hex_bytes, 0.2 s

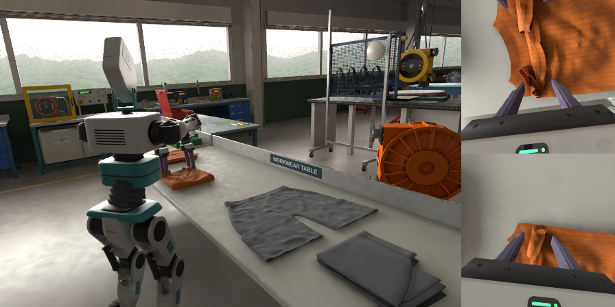R -301 573 1906, 10 99 6, 52 0 -85, 72. L -462 573 1808, 0 100 -1, 52 -1 -85, 72. Base. Camera 1417, -1 25 97, 100 5 0

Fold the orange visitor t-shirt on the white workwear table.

80181978580176E7F877E81880F78E80F7FE7FF777800800800
